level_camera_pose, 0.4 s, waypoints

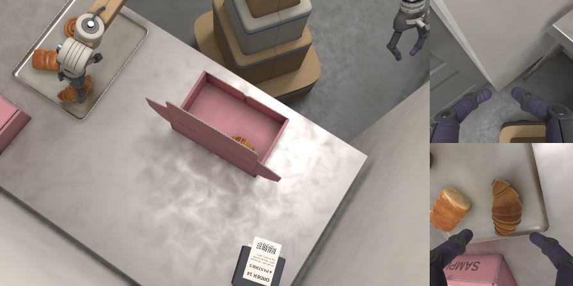R -425 1268 453, -34 94 2, 51 20 -83, 77, tips 0 -47 146, 0 46 146. L 535 1231 531, 18 84 -52, -94 0 -34, 26, tips 0 22 146, 0 -21 146. Base. Camera 1360, -1 98 22, 100 1 0
R394817363466594502551520417077t500500500i500500500 L634808383518584448406500466026t500500500i500500500 B500500500

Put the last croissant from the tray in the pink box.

R394832363467594507549523416067t500505500i500495500 L634808383518584448406499466026
